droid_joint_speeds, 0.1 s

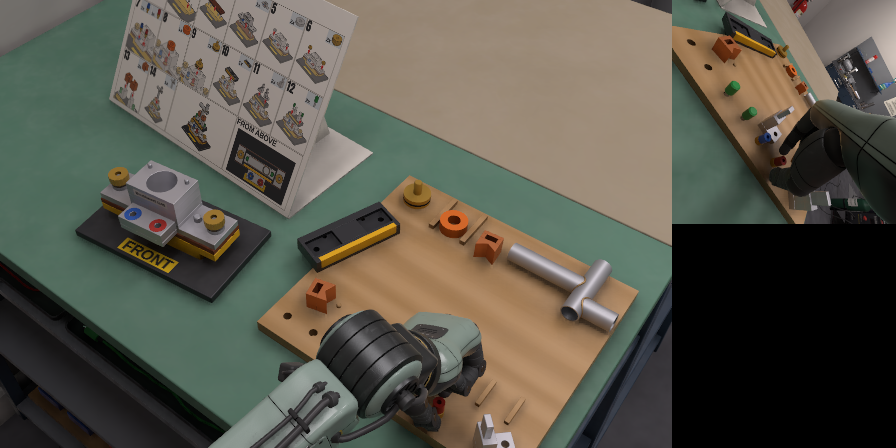R joints 29 -8 110 6 -63 -33, 484 -203 43, 0 -25 -97, 100 -4 1, 13, tips 20 34 149, 20 78 150, 8 53 90, -13 49 80. Torso joints 807. Base. Camera 15 -265 819, 64 25 -73, 36 -93 -1

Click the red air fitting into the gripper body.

[0.00, 0.00, 0.00, 0.00, 0.00, 0.00, 0.96, 0.000, 0.015, 0.000, 0.005, -0.016, 0.000, 0.000, 0.000, 0.000, 0.000, 0.000, 0.000, 0.000, 0.000, 0.000, 0.00]
